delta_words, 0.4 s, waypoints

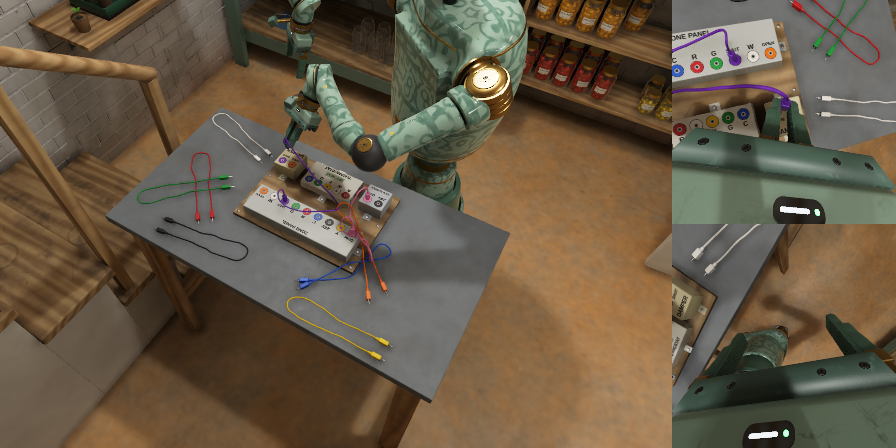R -130 997 1348, -20 98 -6, -32 -1 95, 110. L -135 1049 1047, -45 83 -33, -57 2 82, 11. Base. Camera 1195, 0 81 58, 100 0 0

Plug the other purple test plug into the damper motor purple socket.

R near 1 tipaway 0 L left 20 down 45 away 17 tipnear 5 cw 5 tipleft 8 close 11 B500500499
